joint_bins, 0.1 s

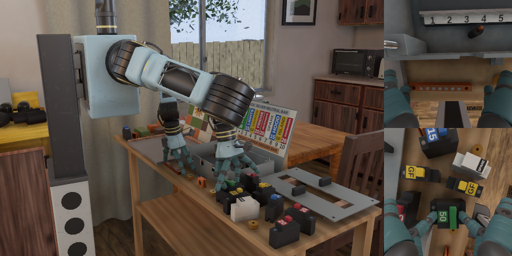R joints 65 63 -95 127 -126 87 52, 355 -260 63, 8 -24 -97, -95 -31 0, 112, tips 19 -92 115, 19 92 115, -19 27 131, -19 -27 131. L joints 81 24 -123 123 -127 68 26, 298 65 15, 14 2 -99, 9 -100 -1, 112, tips 19 92 115, 19 -92 115, -19 -80 124, -19 78 125. Torso joints 747. Base. Camera -147 -1078 497, 39 88 -26, 91 -41 -2

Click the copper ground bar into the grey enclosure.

128 128 128 128 128 128 128 255 128 128 128 128 128 128 128 128 128 128 128 128 127 126 129 126 128 128 128 255 128 128 128 128 128 128 128 129 129 128 128 128 128 128 128 128
